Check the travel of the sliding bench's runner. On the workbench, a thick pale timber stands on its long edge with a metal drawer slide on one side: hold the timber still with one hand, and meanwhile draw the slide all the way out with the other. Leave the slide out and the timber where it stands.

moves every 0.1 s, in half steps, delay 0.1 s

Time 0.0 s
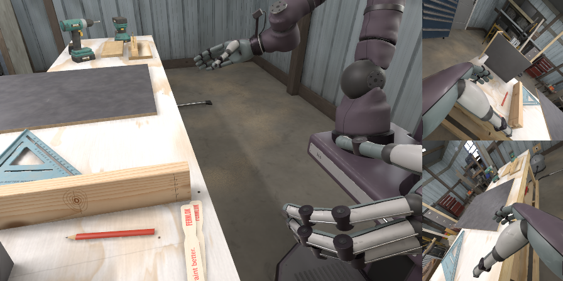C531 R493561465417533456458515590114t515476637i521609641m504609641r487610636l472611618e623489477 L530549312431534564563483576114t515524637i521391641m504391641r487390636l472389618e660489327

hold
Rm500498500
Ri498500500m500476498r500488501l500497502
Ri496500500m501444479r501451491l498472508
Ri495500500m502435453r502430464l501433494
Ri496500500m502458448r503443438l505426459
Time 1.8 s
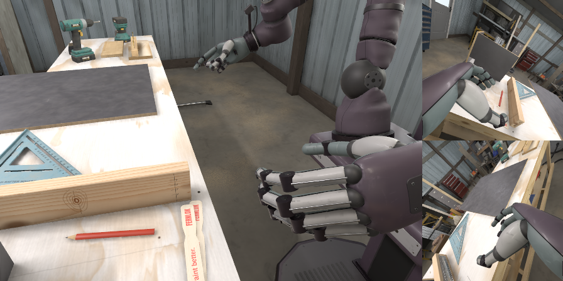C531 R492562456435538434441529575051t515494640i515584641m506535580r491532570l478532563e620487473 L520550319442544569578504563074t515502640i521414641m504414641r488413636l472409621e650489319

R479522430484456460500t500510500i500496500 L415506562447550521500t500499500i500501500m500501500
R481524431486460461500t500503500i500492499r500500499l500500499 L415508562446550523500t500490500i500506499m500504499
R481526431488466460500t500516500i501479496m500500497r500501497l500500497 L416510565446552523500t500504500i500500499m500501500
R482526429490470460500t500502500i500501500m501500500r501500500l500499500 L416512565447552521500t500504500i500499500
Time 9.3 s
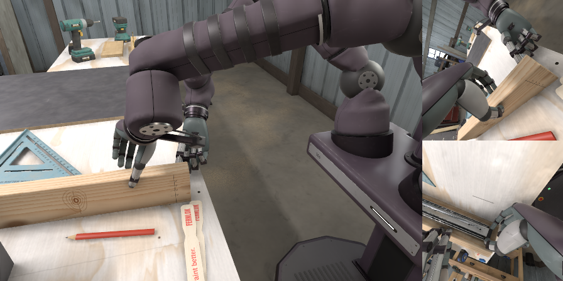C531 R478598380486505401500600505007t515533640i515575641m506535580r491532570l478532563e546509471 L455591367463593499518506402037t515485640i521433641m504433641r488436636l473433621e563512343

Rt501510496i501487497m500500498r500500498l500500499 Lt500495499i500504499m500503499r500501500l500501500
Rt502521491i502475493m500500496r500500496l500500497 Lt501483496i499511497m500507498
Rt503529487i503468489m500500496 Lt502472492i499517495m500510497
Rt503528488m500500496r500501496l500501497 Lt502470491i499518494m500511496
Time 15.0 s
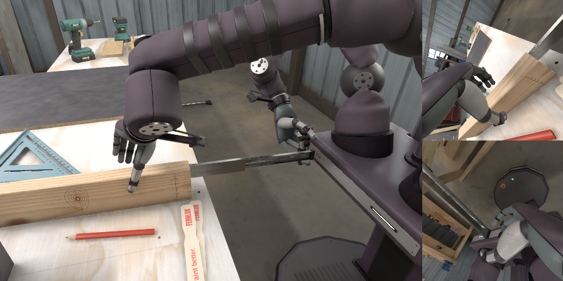C531 R559598402547505412499600505040t515506639i515587640m506535576r491533567l477533558e578492475 L455590367462593499518506402073t515500640i521412640m504412640r488418636l473415621e564511343

R461472593i500492500m500500503 L520408489i500503500
R458460605m500500502r500499502 L535392478m500501500
R461446608l500500501 L552390468
R468438595 L562406463
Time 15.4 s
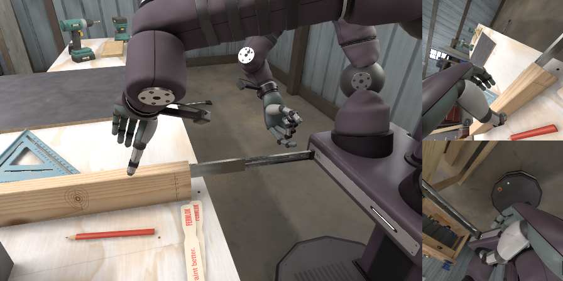C531 R552592418547505412498600505038t515505639i515579640m506535580r491532570l478531562e583490476 L460574364462593499518506402070t515501640i521415640m504415640r488415636l473412620e570505341

R475436576 L565432459
R486448552 L552460466
R493468527 L533480478
hold
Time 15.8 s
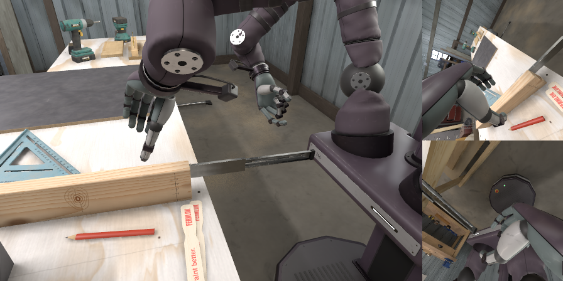C531 R548584429547505412498600505038t515505639i515579640m506535580r491532570l477532563e588488475 L468565359462593499518507402070t515501640i521415640m504415640r488415636l473412620e579498338

hold
hold
hold
hold
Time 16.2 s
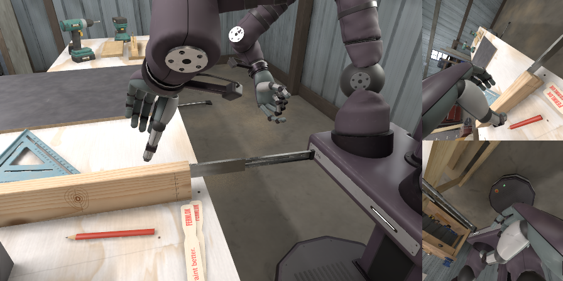C531 R548583429547505412499600505038t515505639i515579640m506535580r491532570l477532563e588488475 L469565358462593499518506402070t515501640i521415640m504415640r488415636l473412620e580498337

hold
hold
hold
hold
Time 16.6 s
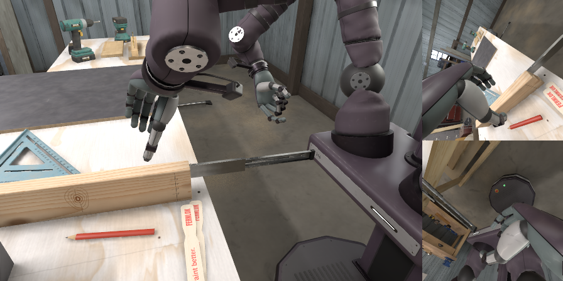C531 R548583429547505412499600505038t515505639i515579640m506535580r491532570l477532563e588488475 L469565358462593499518506402070t515501640i521415640m504415640r488415636l473412620e580498337

hold
hold
hold
hold
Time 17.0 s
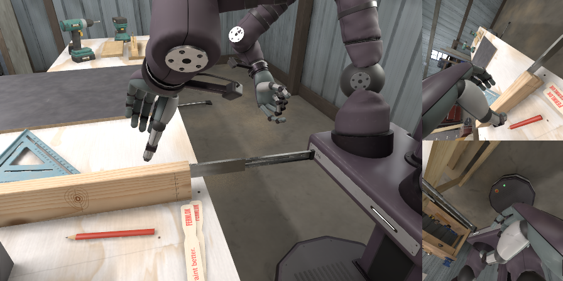C531 R548583429547505412499600505038t515505639i515579640m506535580r491532570l477532563e588488475 L469565358462593499518506402070t515501640i521415640m504415640r488415636l473412620e580498337

done
